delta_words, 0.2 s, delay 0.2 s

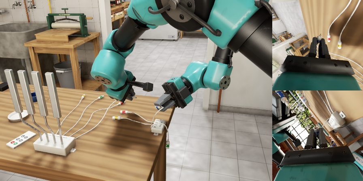R 67 385 723, -78 36 -51, 49 86 -13, 11. L -43 371 789, 25 74 62, -46 66 -60, 10. Camera 1300, -2 41 91, 100 4 0

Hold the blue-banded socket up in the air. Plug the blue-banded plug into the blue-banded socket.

R left 31 up 9 away 5 tipaway 5 ccw 13 tipleft 11 close 11 L right 10 down 2 near 12 tipaway 1 cw 1 tipright 1 close 9
